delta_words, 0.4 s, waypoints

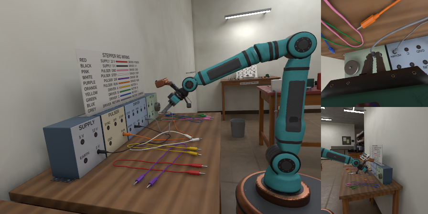R 5 237 1152, -71 68 19, -27 -1 -96, 11. Camera 310, -2 18 98, 100 9 0

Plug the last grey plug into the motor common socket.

R left 29 down 25 away 47 tipaway 1 cw 2 close 11
